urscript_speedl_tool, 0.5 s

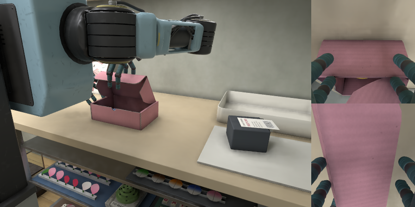R -134 195 835, -6 99 12, -42 9 -90, 96, tips 19 -56 131, 19 56 131, -19 56 131, -19 -56 131. L -262 296 936, 54 80 -25, 43 0 90, 79, tips 19 48 131, 19 -47 131, -19 -48 131, -19 48 131. Base. Camera 1223, 0 33 95, 100 -1 0

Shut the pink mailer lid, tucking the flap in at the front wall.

speedl(in_tool([0.004, 0.042, 0.039, 0.01, 0.15, 0.00]), a=5) # right
rq_move(39) # right
set_thumb([-0.002, 0.000, 0.002]) # right
set_index([0.000, 0.000, 0.000]) # right
set_middle([0.000, 0.000, 0.000]) # right
set_ring([0.000, 0.000, 0.000]) # right
speedl(in_tool([0.000, 0.000, 0.000, 0.00, 0.00, 0.00]), a=5) # left
rq_move(74) # left
set_thumb([0.000, 0.000, 0.000]) # left
set_index([0.000, 0.000, 0.000]) # left
set_middle([0.000, 0.000, 0.000]) # left
set_ring([0.000, -0.002, 0.001]) # left
set_base([0.000, 0.000, 0.000])
